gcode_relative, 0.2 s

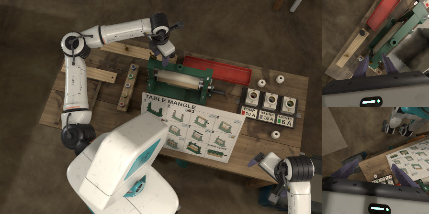R 393 -310 1150, 0 0 -100, 0 100 0, 128. L 507 302 1033, 0 1 -100, -17 -98 -1, 50. Base. Camera 94 -146 2214, 21 24 -95, 70 -71 -3

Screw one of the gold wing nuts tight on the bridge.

T2 G91 G1 X-18.8 Y-5.8 Z0.0
